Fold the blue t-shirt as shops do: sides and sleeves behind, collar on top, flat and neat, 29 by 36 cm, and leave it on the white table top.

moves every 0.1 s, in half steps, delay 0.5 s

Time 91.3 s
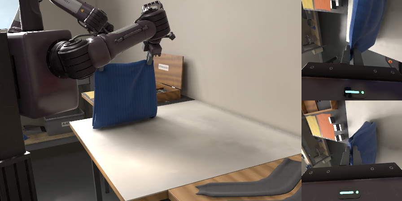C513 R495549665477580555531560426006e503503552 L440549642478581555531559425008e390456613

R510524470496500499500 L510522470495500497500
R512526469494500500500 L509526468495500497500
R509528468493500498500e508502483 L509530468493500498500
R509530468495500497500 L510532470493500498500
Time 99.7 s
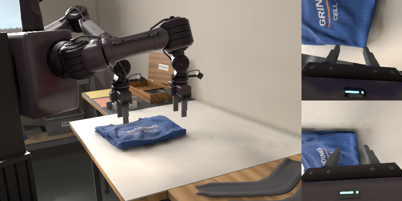C513 R524595597495599512538513408061e517511517 L466592584495599514538515409060e425492622

R500474492502500501500e498488492 L479466563500500500500e455480530
R500474492 L479470564
R502474491 L479470564498500499500
R502474491502500501500 L479470564
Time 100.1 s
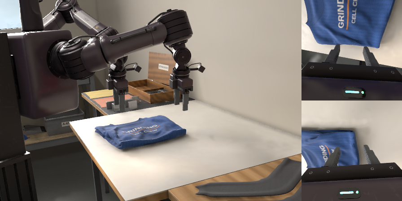C513 R526588595495599514538515409061e516506514 L461583598493598517537519409060e415482627

R500474492e495486491 L480468566
R500476492502500499500e494482493 L478470567498500499500
R500476492502500499500e494484495 L479470569
R500476492502500501500e496490495 L477472571
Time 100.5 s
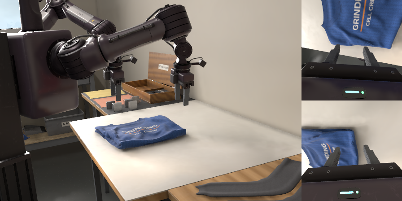C513 R526582593494599515538516409061e516502511 L457576612493598517537519409060e404476633

R502478491 L479474571500500500500
R502480491502500501500 L479474569498500499500
R500480494 L479476569
R500480494 L479478571
